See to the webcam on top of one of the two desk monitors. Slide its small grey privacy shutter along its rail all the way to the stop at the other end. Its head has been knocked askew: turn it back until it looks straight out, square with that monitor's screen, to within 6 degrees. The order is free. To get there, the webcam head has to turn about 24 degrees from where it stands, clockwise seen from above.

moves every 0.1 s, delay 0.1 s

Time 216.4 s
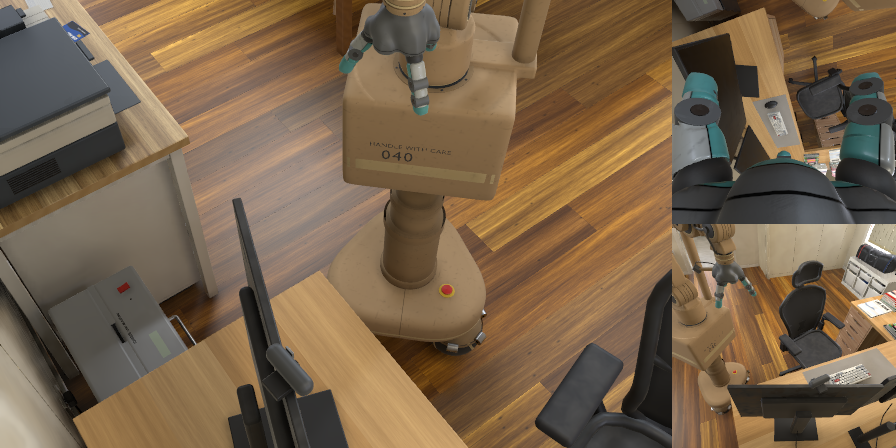C554 R520696470500600500599500483133t500420620i570540620m430540620e552644574

hold
R497501494499500501500
R492504484498501502500
R486507470496502504500
R481509459493502507500
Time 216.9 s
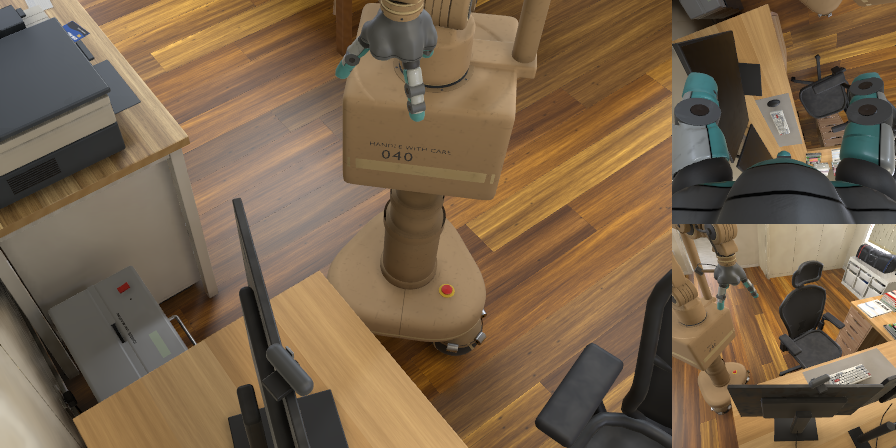C554 R518697466498600498598502482133t500420620i570540620m430540620e551643572

R478510453491503510500
R476510451490503510500
R476511450490503510500
R475511449490503510500
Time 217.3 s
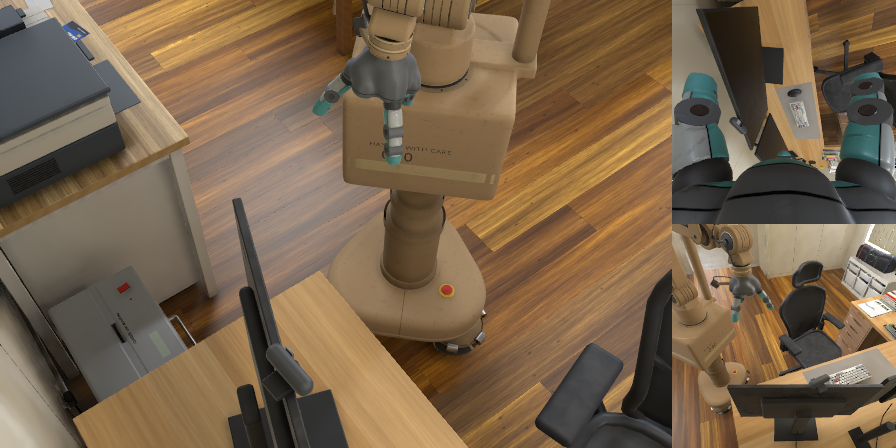C554 R509701446486598487597511478133t500420620i570540620m430540620e547643560

R475511449490503510500
R476511449489503510500
R476511450489503511500
R476511449490503511500
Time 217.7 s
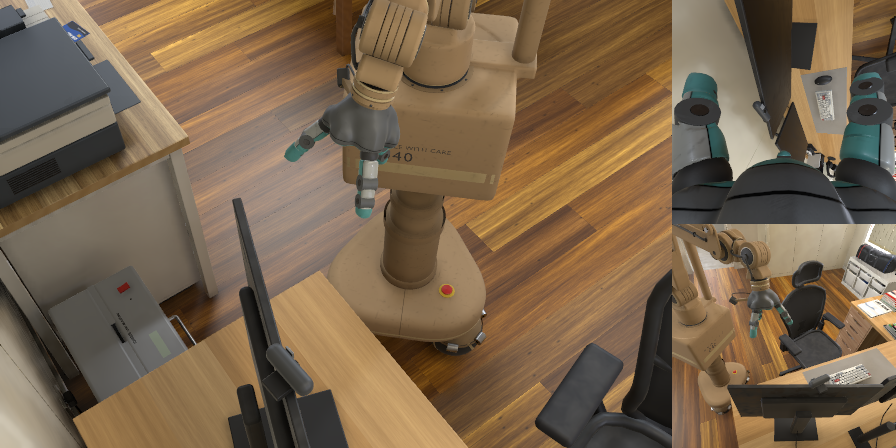C554 R499706425472593475594521472133t500420620i570540620m430540620e543645545

R476511449490503510500
R476511449490503510500
R475512450489503510500
R475512450489503510500
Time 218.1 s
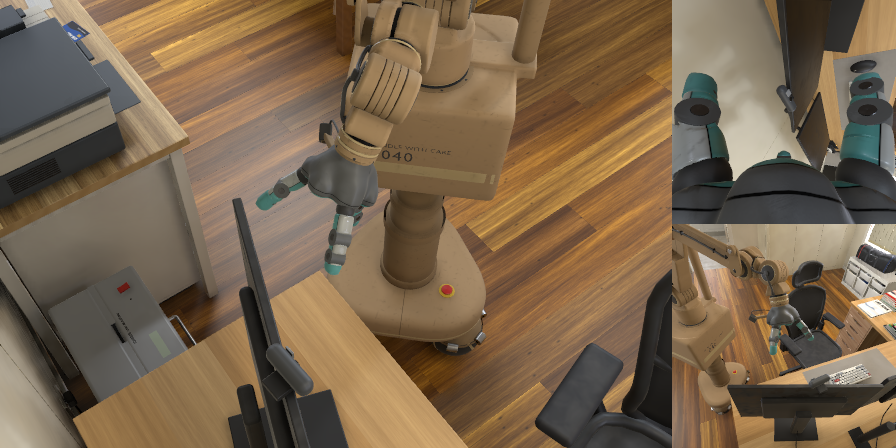C554 R489711404458584465589530465133t500420620i570540620m430540620e540650530

R476513452490504510500
R477515456490504510500
R480514465491503510500
R485511476492502508500
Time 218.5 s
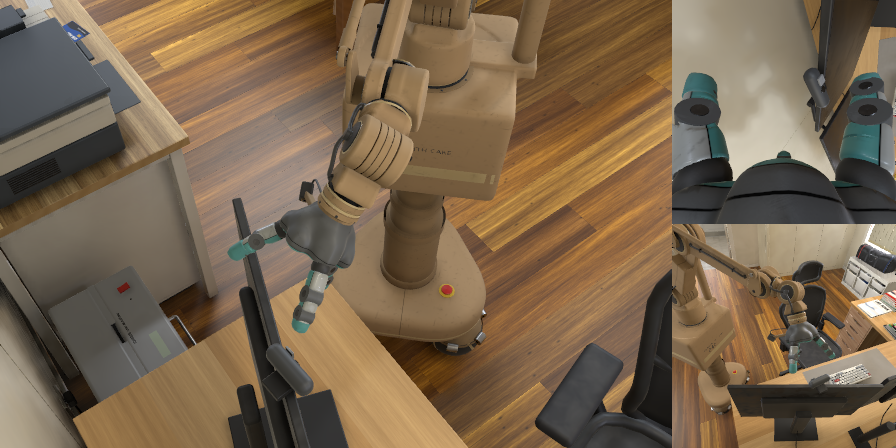C554 R479717385446572457582536456133t500420620i570540620m430540620e536659514

R490508486494501505500
R494505493496501503500
R497502497
R498501498
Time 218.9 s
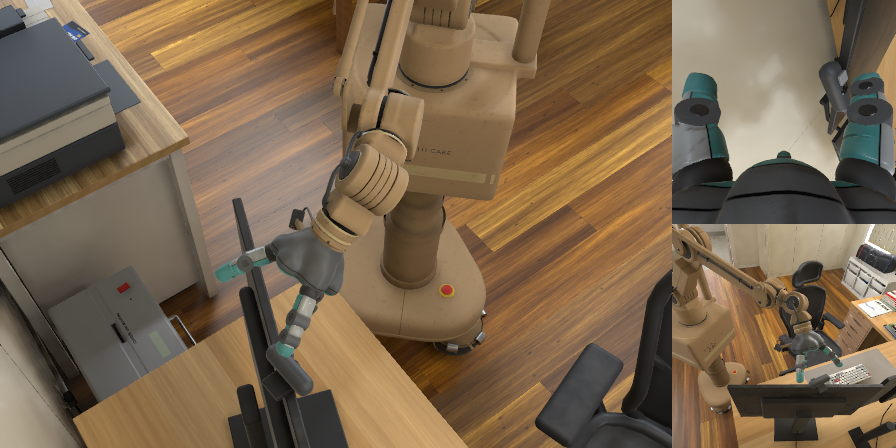C554 R475720380440565453579538452133t500420620i570540620m430540620e534663508

R499500499500500501500
hold
hold
hold
hold
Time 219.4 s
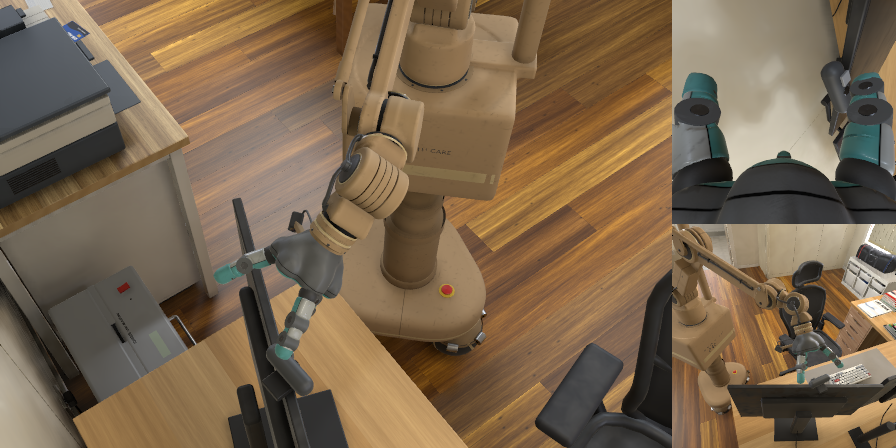C554 R475720379440564453579538452133t500420620i570540620m430540620e534664508

hold
R500499501
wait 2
R499501500
R495507498
R491514495
R487518493
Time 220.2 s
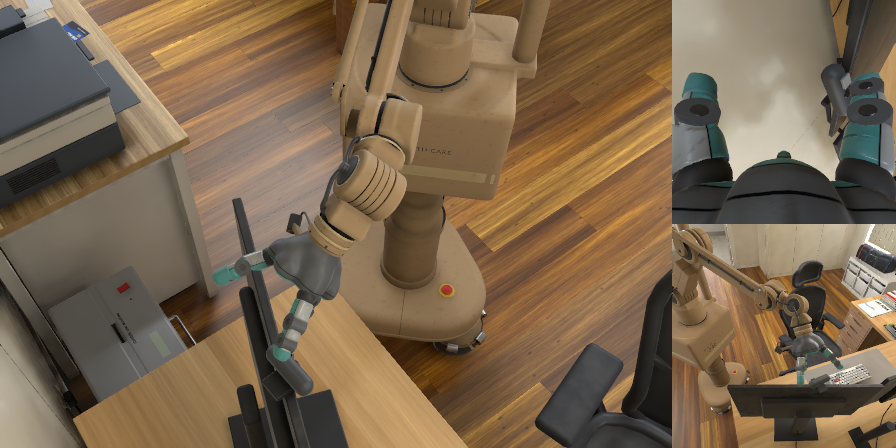C554 R474722379440564453579539452133t500420620i570540620m430540620e534664507

R487518492
R489512491
R493506491
R499502492
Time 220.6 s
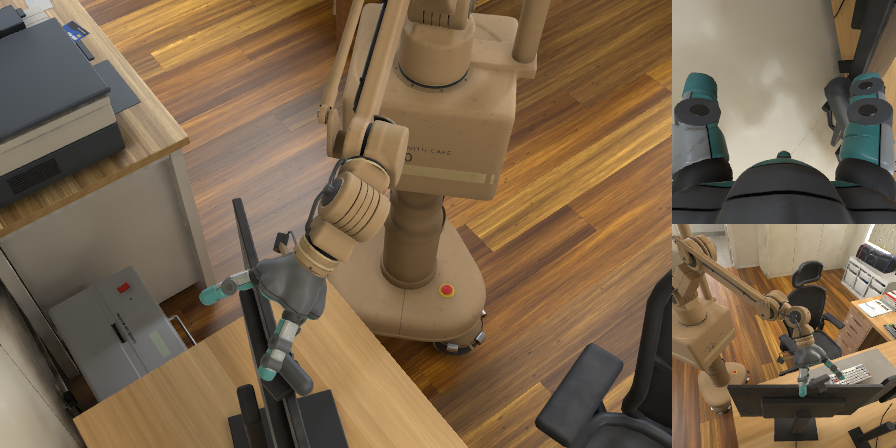C554 R469728375440564453579538452133t500420620i570540620m430540620e531669503

R504500493
R506499493
R506499492
R507500492
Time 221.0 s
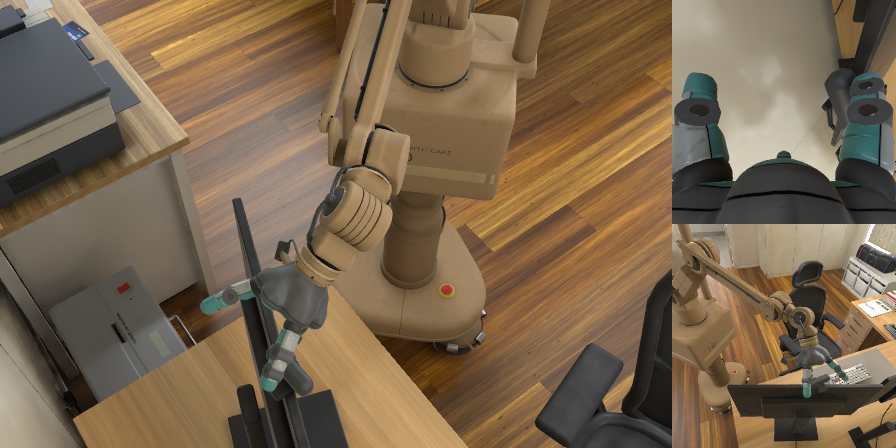C554 R470729372440564453579539452133t500420620i570540619m430540620e531671500

R507500493
R505499495
R504499496
R508500501
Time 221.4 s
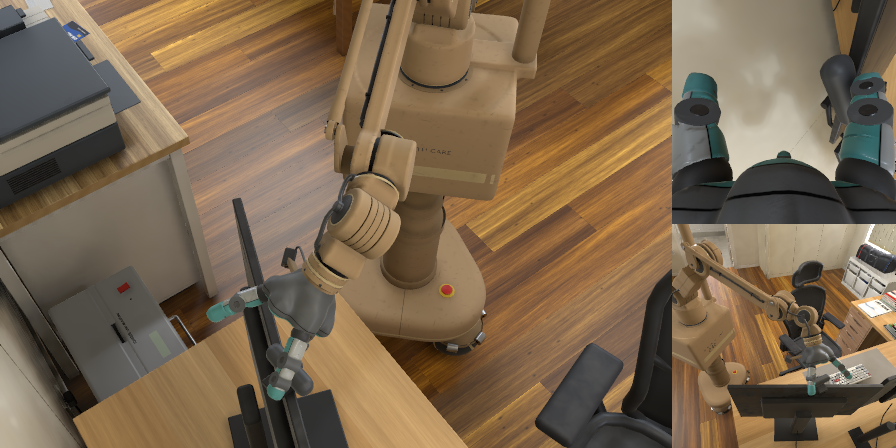C554 R472729369440564453579539452133t500420620i570540619m430540620e532673498

R514500504
R518500496
R519500485
R516501478
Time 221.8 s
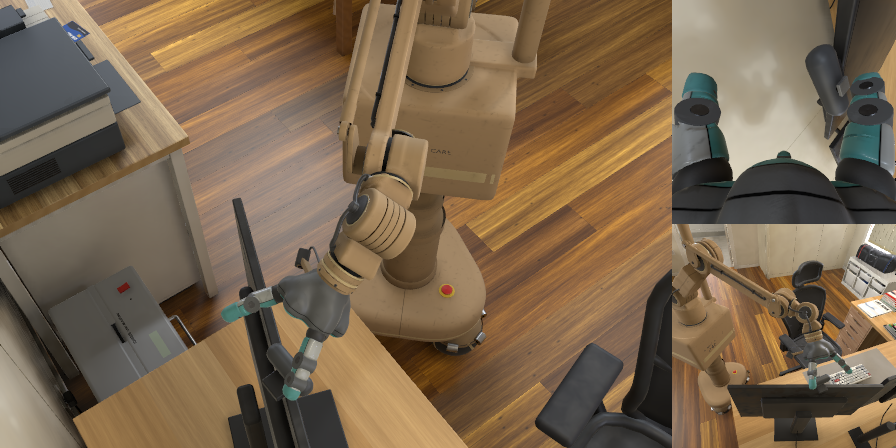C554 R478729368440564453579538452133t500420620i570540619m430540620e533673498

R512500478
R504499483
R496499488
R492500491
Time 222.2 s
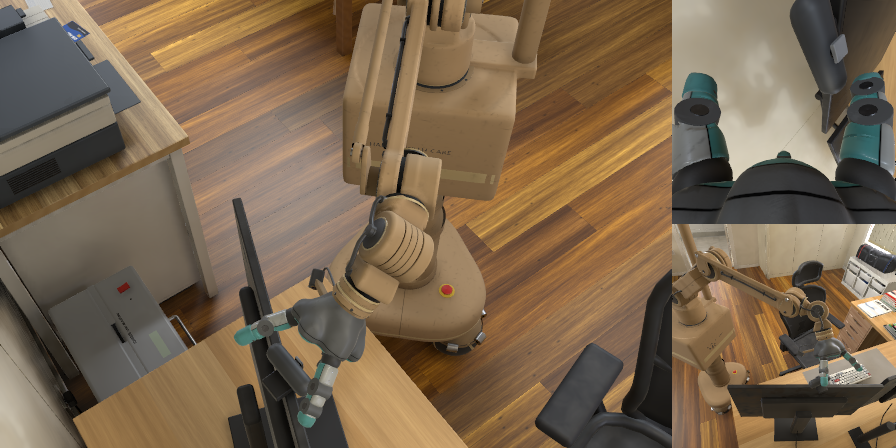C554 R482729360440564453579539452133t500420620i570540619m430540620e535680492

R494500491
R495499491
R495500492
R496500493
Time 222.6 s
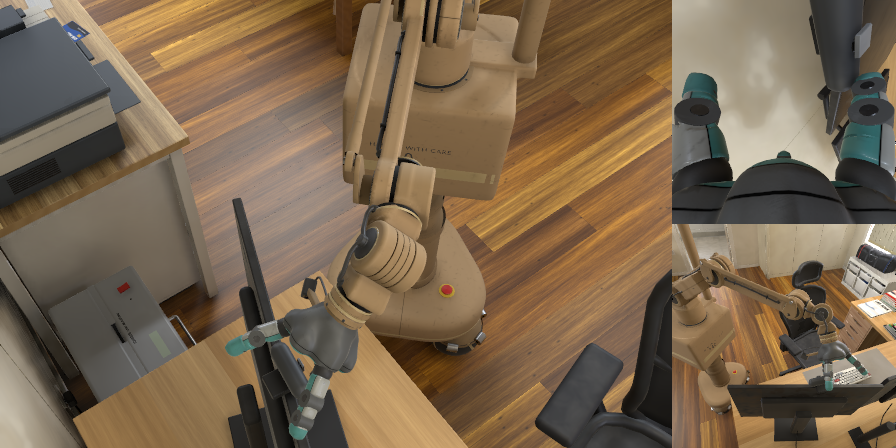C554 R479729356440565453579539452133t500420620i571541619m430540620e533685489

R498500496i498499501
R503499499
R507498502
R510498503
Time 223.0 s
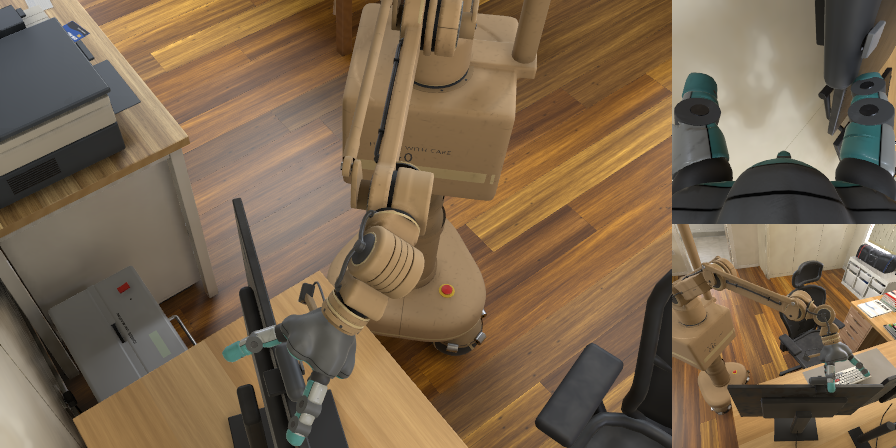C554 R479729355440564453579538452133t500420620i570540619m430540620e533688487

R508498503
R505499502
hold
Ri501500500
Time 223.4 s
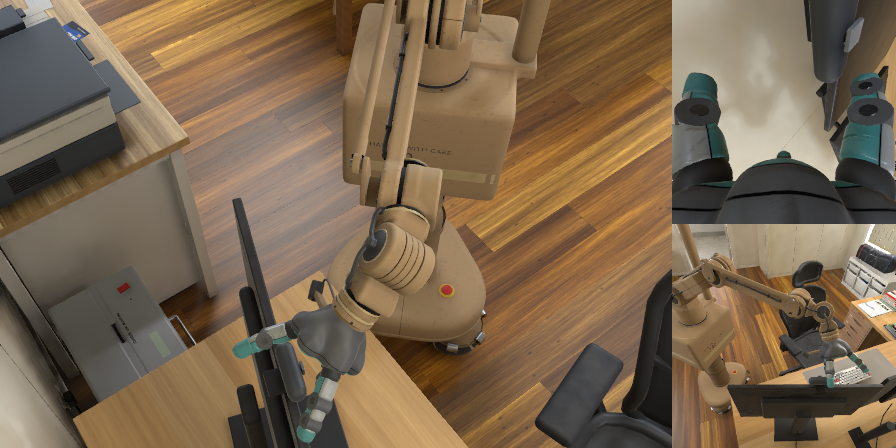C554 R482728356440564453579538452133t500420620i569540620m430540620e534685488

hold
R501499501
R507498503
R514496506
R518491514
